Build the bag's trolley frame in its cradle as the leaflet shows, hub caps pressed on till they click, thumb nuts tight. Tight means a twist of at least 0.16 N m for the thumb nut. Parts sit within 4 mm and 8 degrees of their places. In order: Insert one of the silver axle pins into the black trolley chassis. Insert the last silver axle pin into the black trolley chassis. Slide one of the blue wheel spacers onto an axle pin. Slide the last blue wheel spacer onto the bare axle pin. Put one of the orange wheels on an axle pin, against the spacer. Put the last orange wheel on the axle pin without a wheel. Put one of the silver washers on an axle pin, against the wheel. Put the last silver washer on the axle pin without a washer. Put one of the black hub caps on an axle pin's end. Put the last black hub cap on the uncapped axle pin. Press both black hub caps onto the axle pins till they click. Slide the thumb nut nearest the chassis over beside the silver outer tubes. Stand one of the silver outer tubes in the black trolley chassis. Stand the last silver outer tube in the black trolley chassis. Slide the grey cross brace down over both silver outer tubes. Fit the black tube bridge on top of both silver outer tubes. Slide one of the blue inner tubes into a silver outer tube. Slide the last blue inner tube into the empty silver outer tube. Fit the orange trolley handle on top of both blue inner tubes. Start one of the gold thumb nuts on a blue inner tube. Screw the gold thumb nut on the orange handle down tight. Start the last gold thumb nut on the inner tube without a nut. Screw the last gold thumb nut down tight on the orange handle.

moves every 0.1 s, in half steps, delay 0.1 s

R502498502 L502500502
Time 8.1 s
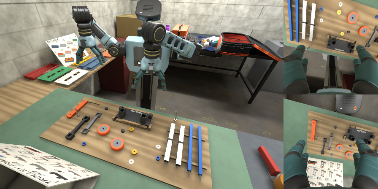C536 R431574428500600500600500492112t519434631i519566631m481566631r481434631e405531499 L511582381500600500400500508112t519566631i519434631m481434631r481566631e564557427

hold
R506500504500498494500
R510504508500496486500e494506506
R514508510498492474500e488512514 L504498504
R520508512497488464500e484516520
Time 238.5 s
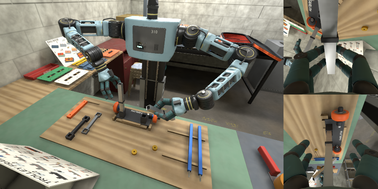C536 R463612411540591486535499594097t519444631i519557631m481556631r481444631e391542474 L521613375410540514502538408016t519515630i519484630m481485631r481516630e624559414

L461428555467528584500
L459424559467520582500
L455428565471514576500
L449440571477510564500
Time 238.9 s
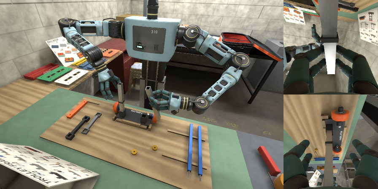C536 R463612411540591486535499594097t519444631i519557631m481556631r481444631e391542474 L515600385404499527474514405016t519515630i519483630m481485631r481516630e622568414

L455468565485506546500e472548498
L471506544490502526500e476538498
L488528522496500512500
hold
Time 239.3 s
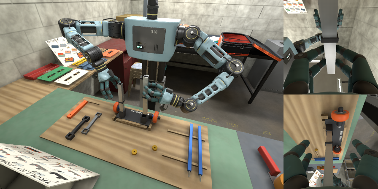C536 R462612411540591486535500594097t519444631i519557631m481556631r481444631e391542474 L508596394408477531469497405016t519515630i519483630m481485631r481516630e618576415

L500510504
L500502502
hold
hold
hold
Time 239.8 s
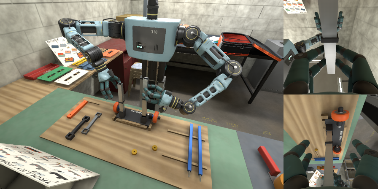C536 R463612411540591486535500594097t519444631i519557631m481556631r481444631e391542474 L508598394408476531469497405016t519515630i519483630m481485631r481516630e616578415

L500504502498502500500
L498508500
L498512500
L500512500
L500512502t499482492m500531482r500471485
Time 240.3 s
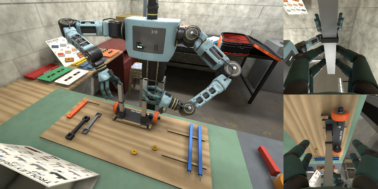C536 R463612411540591486535500594097t519444631i519557631m481556631r481444631e391542474 L507600394408476532468496405016t519515630i519483630m481485631r481516630e615579415

L500512504
L500514504
L500514502
L500514502
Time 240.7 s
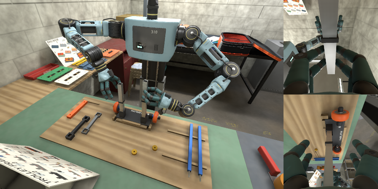C536 R463612411540591486535500594097t519444631i519557631m481556631r481444631e391542474 L507602394408476532468496405016t518515630i519484630m481485631r481516630e615580415

hold
hold
L502500502
hold
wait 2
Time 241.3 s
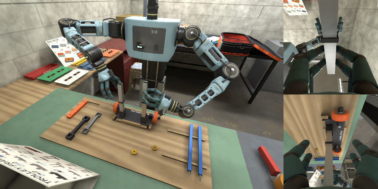C536 R463612411540591486535500594097t519444631i519557631m481556631r481444631e391542474 L507604394408476532468496405016t518515630i519484630m481485631r481516630e614581415

L500512502
L500524502500502500500
L500538502
L500544502
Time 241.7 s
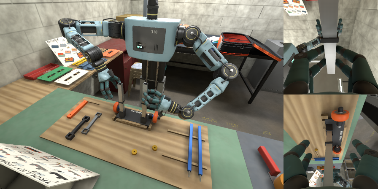C536 R463612411540591486535500594097t519444631i519557631m481556631r481444631e391542474 L508606394408476532468496405016t518515630i519484630m481485631r481516630e613582415

L500540504
L500530504
L500518504
hold
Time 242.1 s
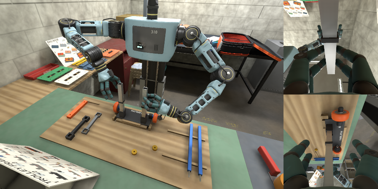C536 R462612411540591486535500594097t519444631i519557631m481556631r481444631e391542474 L507613394409476533467497406016t518515630i519484630m481485631r481516630e610585415

L500502502
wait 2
Lt500491497i500516494m500517493r500485494
Lt500501500i500501500m500499500r500499500
Lt500502500i500498500m500498500r500502500
Lt500504500i500496500m500496500r500504500
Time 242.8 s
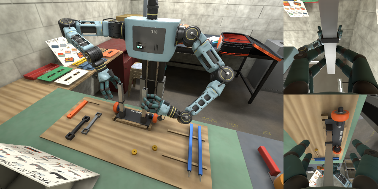C536 R463612411540591486535500594097t519444631i519557631m481556631r481444631e391542474 L507613394408476533467497406020t518517630i519482631m481482631r481518631e610585415

Lt500507500i500493500m500492500r500507500
Lt500507500i500493500m500492500r500507500
Li500496500m500495500r500504500
hold
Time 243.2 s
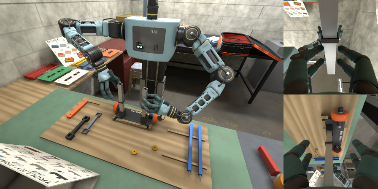C536 R462612411540591486535500594097t519444631i519557631m481556631r481444631e391542474 L507614394408476533467497406033t518524630i519476631m481476631r481525631e610585415

Lt500501501
hold
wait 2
R494504500502504500500t500507500i500493500m500491501r500508500 L518504496t500502500i500497500m500497500r500503500
R488510498504510502500t500511500i500489500m500487501r500512500 L534508488500498498500
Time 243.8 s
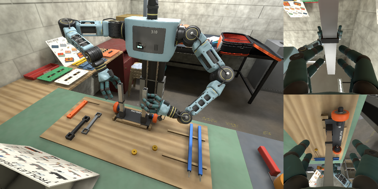C536 R462612411540591486535500594097t519444631i519557631m481556631r481444631e391542474 L507614394408476533467497406035t518526631i519475631m481475631r481525631e610585415

R480518494508516502500t500511500i500489500m500488500r500512500 L554512471506492486500m500498500
R476524492512522504500t500511500i500489500m500489500r500511500 L561512461514484472500
R470528490516530504500t500511500i500489500m500489500r500511500 L563510451521476458500
R468530492518536506500t500511500i500489500m500488500r500512500 L557508447525470454500
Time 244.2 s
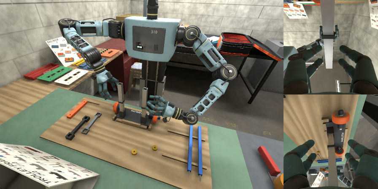C536 R460615410538592486542496591072t519457631i519545631m481543631r481457631e391543473 L515615390406482528471501404039t518528631i519472631m481472631r481528631e614582416

R466532490520542508500t500511500i500489500m500489500r500512500 L547506449521472460500
R466532490522546508500t500512500i500488500m500488500r500512500e506496478 L535506457516478470500e524466506
R466530488522548510500t500512500i500488500m500488500r500512500 L522504474510486482500e514472500
R466530488522548510500t500506500i500487500m500492500r500511500
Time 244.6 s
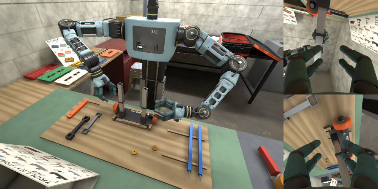C536 R454620408532594490562488578045t519471632i519532632m481530632r481470631e391543471 L523617381401503512489519402039t518528631i519472631m481472631r481528631e622572418

R466530490520550512500t500506500i500494500m500494500r500506500
R468530492520550512500i500494500m500496500r500504500
R470528492518550512500t500507498i500492497m500491497r500508497 L500498502
R470528492518550512500t500501500i500497500m500498500r500501500
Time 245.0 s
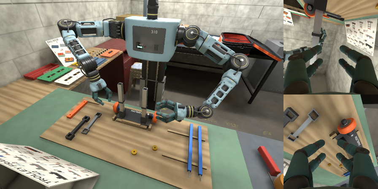C536 R448626406524597494582483554025t519480632i519522632m481521632r481480631e393543467 L524618379401506509493522403039t518528631i519472631m481472631r481528631e623570418

R468528490516550512500t500499500
R468528490514552512500i500502501
R468530490514552514500i500501500
R468532490512552514500m500501500e512504472
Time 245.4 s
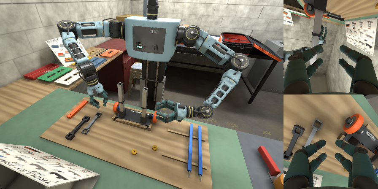C536 R442631404516599498595485526021t519481631i519519631m481518631r481482631e394544463 L524618379401506509493521403039t518528631i519472631m481472631r481528631e623570418

R466534490512550516500e514502470
R464536491510550516500e514504474
R464538491508546514500
R466542490506542512500
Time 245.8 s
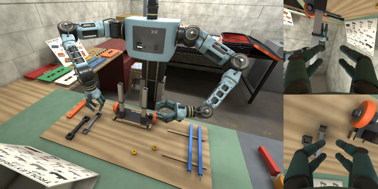C536 R436636402508600502600493495022t519481631i519519631m481519631r481481631e396545459 L524618379401506509493521403039t518528631i519472631m481472631r481528631e623570418

R470542492504532510500
R476542494504520508500
R486536498502510504500
R494530500
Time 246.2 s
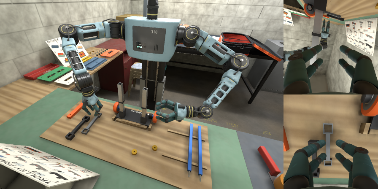C536 R431644401502600505597499474022t519481631i519519631m481519631r481481631e398548455 L524618379401506509493521403039t518528631i519472631m481472631r481528631e623570418

R498518502
hold
hold
hold
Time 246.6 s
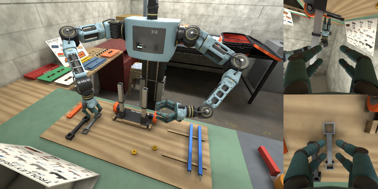C536 R430648401502600505596500473022t519481631i519519631m481519631r481481631e399550454 L524618379401506509493521403039t518528631i519472631m481472631r481528631e623570418

R500512502
R498526504
R498540504
R498544504498500500500
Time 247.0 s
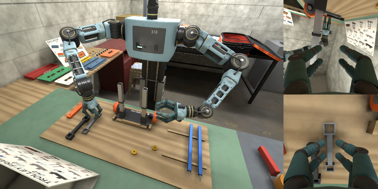C536 R430651401501600505596500473022t519481631i519519631m481519631r481481631e399551454 L524618379401506509493521403039t518528631i519472631m481472631r481528631e623570418

R500540504
R500532504e510512488
R500520502
hold
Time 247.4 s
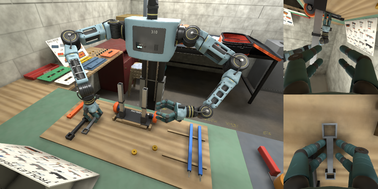C536 R430657401501600505596500473022t519481631i519519631m481519631r481481631e401555452 L524618379401506509493521403039t518528631i519472631m481472631r481528631e623570418

hold
hold
Rt500505500i500495500m500494500r500506500
hold
Rt500505500i500495500m500494500r500506500
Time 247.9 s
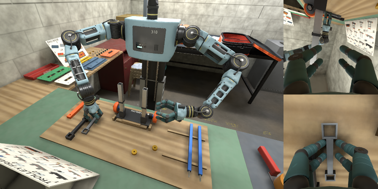C536 R430658401501600505596500473017t519483631i519517631m481517631r481483631e401555452 L524618379401506509493521403039t518528631i519472631m481472631r481528631e623570418

Rt500505500i500495500m500494500
Rt500503499i500495498m500495498r500506498
Rt500509496i500486494m500486493r500515493
Rt500514493i500478489m500478488r500523488
Rt500515492i500477488m500476487r500525487
Rt500514493i500477488m500476488
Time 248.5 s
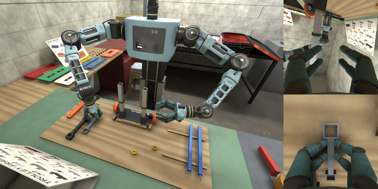C536 R430658401501600505596500473010t519487631i519514631m481513631r481487631e401555452 L524618379401506509493521403039t518528631i519472631m481472631r481528631e623570418

hold
hold
R500476502
R500450502500496500500
R500410502500486500500
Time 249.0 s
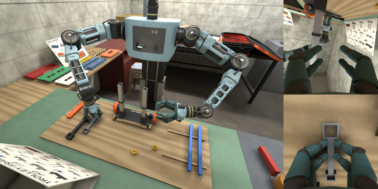C536 R430657401501600505596500473010t519487630i519513631m481513631r481487631e401554452 L524618379401506509493521403039t518528631i519472631m481472631r481528631e623570418

R500382504500474500500
R500358502498462500500e477434536 Le498502498
R500348504500450500500e481436536
R502344502500442500500e485436536
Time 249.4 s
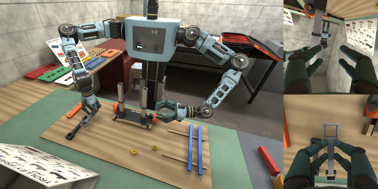C536 R429636401501600503599500488010t519487630i519513631m481513631r481487631e396543459 L524618379401506509493521403039t518528631i519472631m481472631r481528631e623570418

R504346502500436500500e492442528
R510348502500432500500
R518350502502430500500
R534354504502428500500
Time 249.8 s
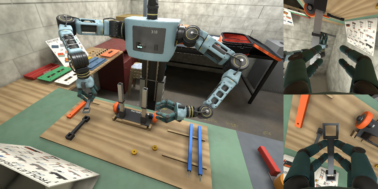C536 R430614401499600502598500520010t519487630i519513631m481513631r481487631e395536464 L524618379401506509493521403039t518528631i519472631m481472631r481528631e623570418

R550362503502428500500e516450490
R576376503502426502500
R600394505502428502500
R624424504502430500500
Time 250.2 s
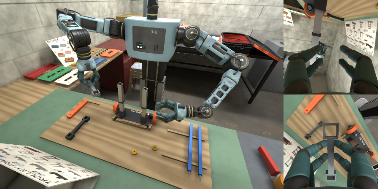C536 R437590401498600502581500558010t519487630i519513631m481513631r481487631e396528464 L524618379401506509493521403039t518528631i519472631m481472631r481528631e623570418

R640450504502432500500e559462425
R652476504502436500500e571468415
R656494506502442500500e581474413
R650516506500454498500e585490415
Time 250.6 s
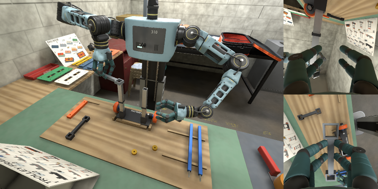C536 R459580401496600502552501585010t519487630i519513631m481513631r481487631e405521452 L524618379401506509493521403039t518528631i519472631m481472631r481528631e623570418

R632536506500464498500e581502423
R592550505e557514443
R550554505e533520464
R518540504e512518484
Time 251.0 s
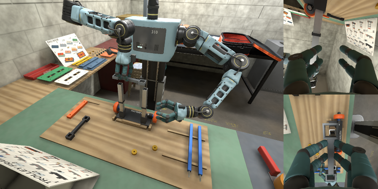C536 R482584401494600502531500595010t519487630i519513631m481513631r481487631e419520439 L525618379401506509493521403039t518528631i519472631m481472631r481528631e623570418

R504522504
R500506504500498498500
hold
hold
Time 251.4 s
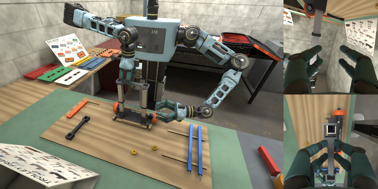C536 R484589401495600502530500595010t519487630i519513631m481513631r481487631e420522437 L524618379401506509493521403039t518528631i519472631m481472631r481528631e623570418

hold
R498502504
R496506504500502498500
R494510506500502496500
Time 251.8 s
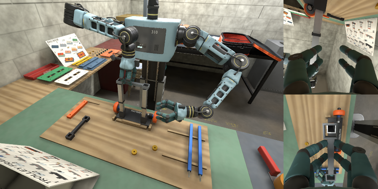C536 R485589401496600502530500596010t519487630i519513631m481513631r481487631e420522437 L524618379401506509493521403039t518528631i519472631m481472631r481528631e623570418

R496512504
R496514504
R498514504
R498514504
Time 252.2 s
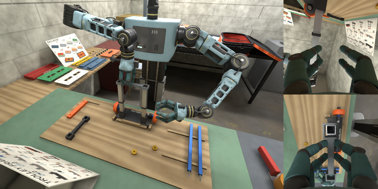C536 R484591402497600502531499595010t519487630i519513631m481513631r481487631e419523437 L524618379401506509493521403039t518528631i519472631m481472631r481528631e623570418

R500514504
R500514504
R500512502
R498510502
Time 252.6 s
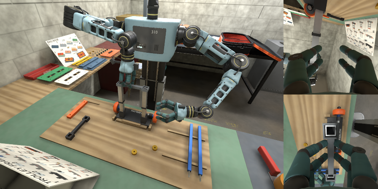C536 R484594402497600502530499595010t519487630i519513631m481513631r481487631e419524437 L524618379401506509493521403039t518528631i519472631m481472631r481528631e623570418

hold
hold
hold
hold
hold
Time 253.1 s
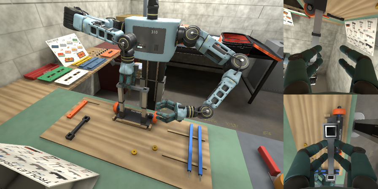C536 R484596402497600502530499595010t519487630i519513631m481513631r481487631e419525436 L524618379401506509493521403039t518528631i519472631m481472631r481528631e623570418

Rt500513494
R496498504
hold
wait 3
R500514502
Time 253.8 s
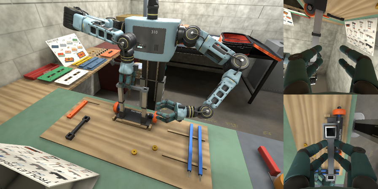C536 R484595402497600502530499595010t519487630i519513630m481513631r481487631e419525437 L524618379401506509493521403039t518528631i519472631m481472631r481528631e623570418

R500530502
R500550502e506516490
R500564502500502500500
R500572504
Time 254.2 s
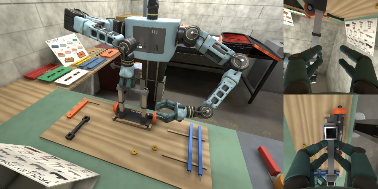C536 R484601402497600502530499595010t519487630i519513630m481513631r481487631e419527436 L524618379401506509493521403039t518528631i519472631m481472631r481528631e623570418

R500576504
R498574504500500500500
R498568502
R500554502
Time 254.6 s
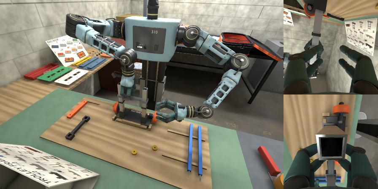C536 R484614402497600503531498595010t519487630i519513630m481513631r481487631e421532433 L524618379401506509493521403039t518528631i519472631m481472631r481528631e623570418

R500540504
R500522504
hold
R498502502
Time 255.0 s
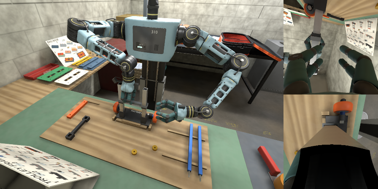C536 R484621402497600503531498595010t519487630i519513630m481513631r481487631e422537432 L524618379401506509493521403039t518528631i519472631m481472631r481528631e623570418

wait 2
Rt500507498i500488495m500487495r500513495
Rt500500501i500500501m500500501r500499500
Rt500498500i500502500m500502500r500498500
Rt500496500i500504500m500504500r500496500
Rt500493499i500507499m500508499r500492499
Rt500492500i500507500
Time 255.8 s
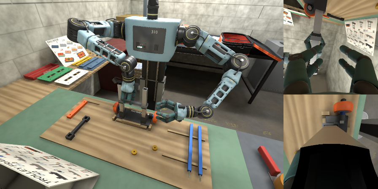C536 R484621402497600502531499595019t519482631i519518631m481518631r481482631e422537432 L524618379401506509493521403039t518528631i519472631m481472631r481528631e623570418

Rt500496500i500505500r500495500
Rm500502500
hold
hold
R498478502t500494500i500505500m500505500r500495500e502482502
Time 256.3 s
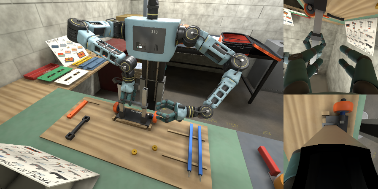C536 R484621402497600502531499595028t519478630i519523631m481523631r481477631e422537432 L524618379401506509493521403039t518528631i519472631m481472631r481528631e623570418

R498452502
R498414502
R496386504500502500500
R486364502500512500500e480440530
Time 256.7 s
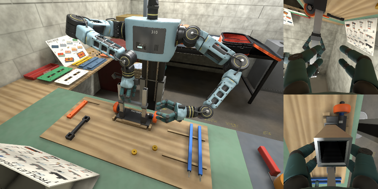C536 R484612402497600502531499595038t519472631i519527631m481527631r481473631e421533433 L524618379401506509493521403039t518528631i519472631m481472631r481528631e623570418

R472354498500522500500e477438538
R446358493500532500500e467442548
R422372489500538500500e457456557
R394396484500544500500e447470565
